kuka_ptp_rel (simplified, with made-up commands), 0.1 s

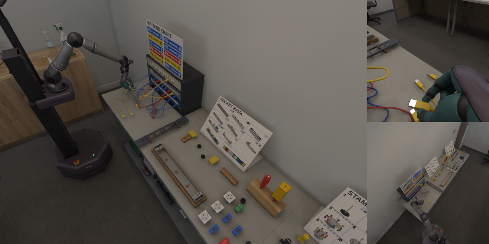R joints 20 44 10 83 121 -77 -3, 539 -296 928, 29 -52 -80, -87 -49 0, 3, tips 15 33 124, 16 58 126, 7 44 64, -10 43 57, -22 41 52. Torso joints 624. Base. Camera 161 -1588 1842, 40 59 -70, 84 -55 2

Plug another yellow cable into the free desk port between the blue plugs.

PTP_REL {A1 -0.04, A2 -0.95, A3 0.61, A4 0.44, A5 -1.34, A6 1.73, A7 -2.32}
GRIP(0.3)
